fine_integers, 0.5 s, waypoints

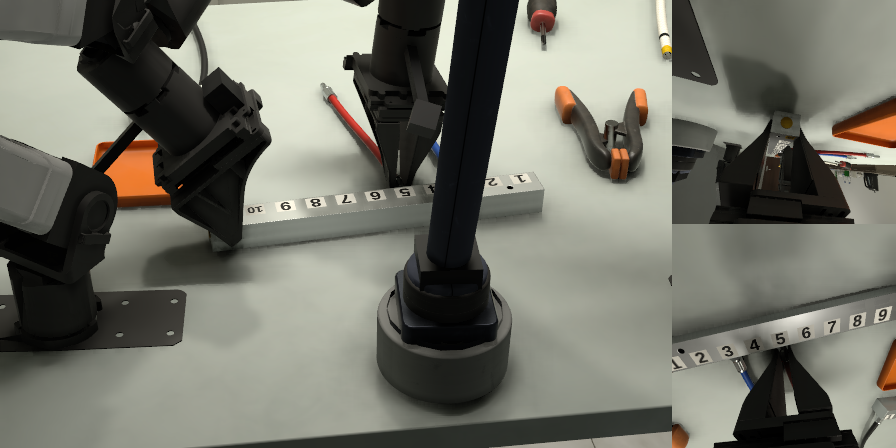R 218 14 19, -2 12 -99, -16 98 12, 10. L 164 170 18, 9 -61 -79, 99 14 0, 30. Camera -638 103 578, 82 -3 -58, -4 -100 -1
21809,1435,1911,2495,-31140,-1886,1024,16379,16957,1756,16971,19477,-5777,2991

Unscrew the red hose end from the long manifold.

21851,1166,1839,2310,-28789,-11052,535,16446,16918,1763,16995,19418,-5756,1991
